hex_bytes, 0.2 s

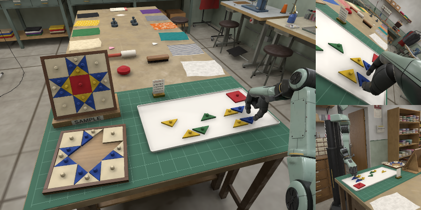R 399 537 609, 0 100 0, -25 0 97, 12, tips 19 34 149, 20 79 150, 8 52 89, -14 48 80. Base. Camera 583, 0 63 78, 100 0 0

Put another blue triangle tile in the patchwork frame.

80C802881800800800F187F783480080D7BC802800800800800800800800800800
